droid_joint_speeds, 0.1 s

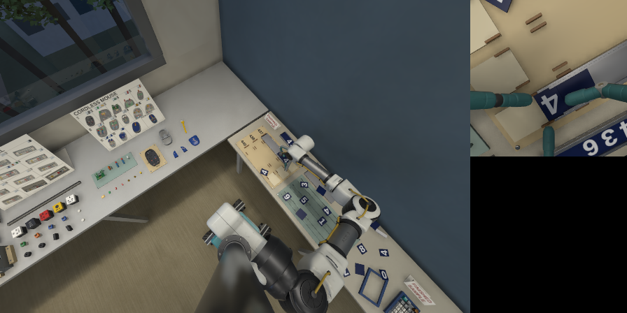R joints 73 13 -104 90 72 -68 61, 538 86 11, 2 9 -100, 94 35 5, 46, tips 0 -29 168, 25 15 168, -25 15 168. Torso joints 454. Base. Camera 21 35 1145, 26 25 -93, 69 -72 0

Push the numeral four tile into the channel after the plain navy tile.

[0.05, 0.01, -0.09, 0.02, -0.04, 0.15, -1.12, 0.74, 0.000, 0.000, 0.000, 0.000, 0.000, 0.000, 0.000, 0.000, 0.000, 0.000, 0.000, 0.000, 0.00]
